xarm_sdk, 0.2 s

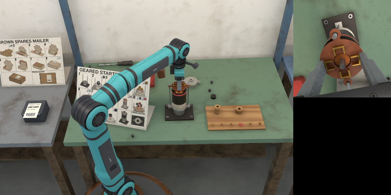R 282 -446 220, 0 0 -100, -93 36 0, 60. Base. Camera -961 81 1391, 71 -20 -68, -33 -94 -7
arm.set_servo_cartesian([281.8, -445.7, 220.4, -179.9, 0.0, -111.1])
arm.set_gripper_position(466)
base.move(0.0, 0.0, 0.0)

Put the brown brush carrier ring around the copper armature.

arm.set_servo_cartesian([282.2, -445.3, 213.2, -180.0, 0.1, -111.1])
arm.set_gripper_position(389)
base.move(0.1, 0.1, 0.0)
